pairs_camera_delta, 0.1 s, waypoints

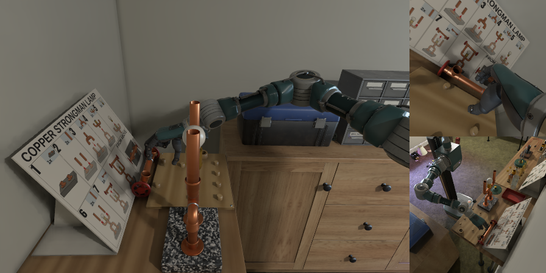R -144 72 803, -34 83 44, -94 -29 -17, 64, tips 11 1 124, 21 80 125, 4 80 125, -10 40 66, -21 39 60. Base. Camera 1327, 3 -88 -46

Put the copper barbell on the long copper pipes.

position x=-2 y=+1 z=+0 rotation rx=+0.3 ry=+0.3 rz=-0.5 grip=-4 thumb thumb_x=+2 thumb_y=+5 thumb_z=+0 index index_x=+1 index_y=-2 index_z=+0 middle middle_x=+2 middle_y=-3 middle_z=+0 ring ring_x=+0 ring_y=+0 ring_z=+0 little little_x=+0 little_y=+0 little_z=+0 | base forward=+0 left=+0 turn_left=+0.0
